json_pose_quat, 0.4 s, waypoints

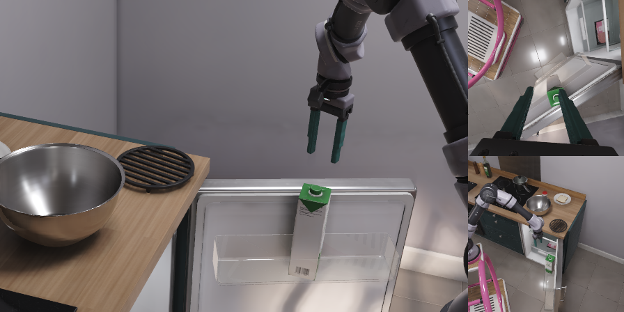R 137 -652 1036, 0 0 -100, 40 -92 -1, 46. Camera 1046 420 1821, -47 -73 -50, -86 50 8
{"arm": {"position": [0.137, -0.652, 1.036], "rotation": [0.002, -0.979, -0.202, 0.001], "gripper": 0.046}}

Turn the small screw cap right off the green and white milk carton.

{"arm": {"position": [0.096, -0.705, 0.988], "rotation": [-0.002, -0.968, 0.251, 0.002]}}
